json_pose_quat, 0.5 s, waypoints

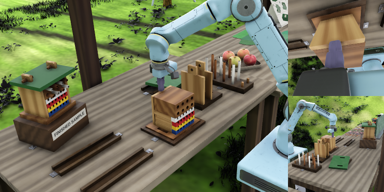R 528 214 161, 0 0 -100, 0 -100 0, 0. Base. Camera -293 1087 771, 64 -61 -47, -71 -70 -8
{"arm": {"position": [0.528, 0.214, 0.161], "rotation": [0.002, -1.000, 0.001, -0.002], "gripper": 0.000}, "base": [0.000, 0.000, 0.000]}

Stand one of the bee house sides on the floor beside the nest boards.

{"arm": {"position": [0.527, 0.213, 0.174], "rotation": [0.004, -1.000, 0.002, 0.003]}}
